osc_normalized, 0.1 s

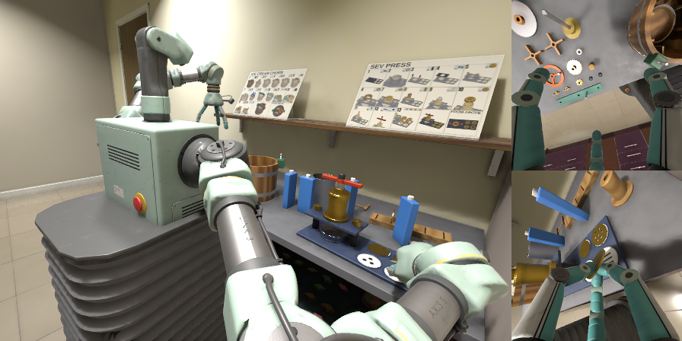R 267 -564 870, 82 22 -54, -52 -11 -84, 0, tips 0 -10 147, 5 4 146, -6 4 146. L 501 307 1095, 0 0 -100, 0 -100 0, 142, tips 0 82 147, 71 -41 147, -71 -41 147. Base. Camera -304 -548 1213, 77 57 -28, 60 -80 4

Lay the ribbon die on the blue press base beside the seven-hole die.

[0.000, 0.000, 0.000, 0.000, 0.000, 0.000, 0.99, 0.000, 0.000, 0.000, 0.000, 0.000, 0.000, 0.000, 0.000, 0.000, 0.000, 0.000, 0.000, 0.000, 0.000, 0.000, -1.00, 0.000, 0.000, 0.000, 0.000, 0.000, 0.000, 0.000, 0.000, 0.000, 0.000, 0.000, 0.000]
